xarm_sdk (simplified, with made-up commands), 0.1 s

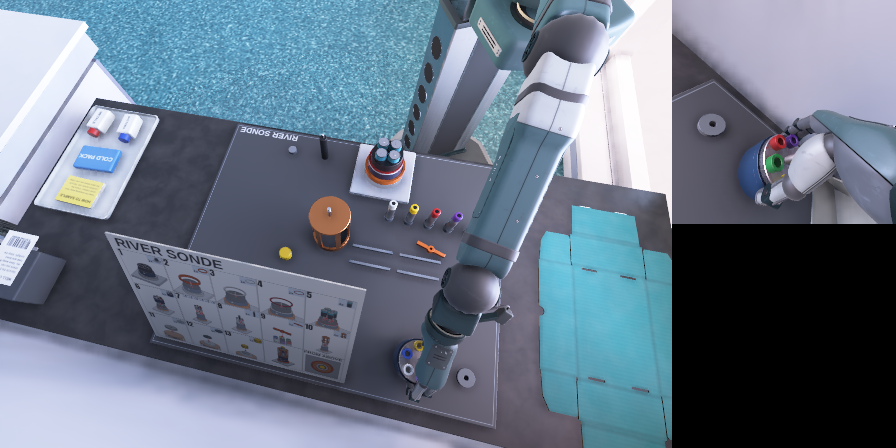R 688 -473 62, -3 -6 -100, 84 -54 1, 77, tips 15 1 125, 24 92 125, 6 94 125. Base. Camera 621 -610 732, -35 7 -93, 25 97 -2
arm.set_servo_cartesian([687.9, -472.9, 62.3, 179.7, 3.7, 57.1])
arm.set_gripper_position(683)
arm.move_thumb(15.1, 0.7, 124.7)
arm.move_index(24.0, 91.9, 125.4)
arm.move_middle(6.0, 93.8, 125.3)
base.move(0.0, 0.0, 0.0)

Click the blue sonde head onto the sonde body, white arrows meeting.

arm.set_servo_cartesian([682.9, -469.3, 63.2, 179.8, -1.8, 49.6])
arm.set_gripper_position(553)
arm.move_thumb(16.3, 9.8, 125.5)
arm.move_index(23.1, 86.2, 125.7)
arm.move_middle(6.1, 89.4, 125.6)
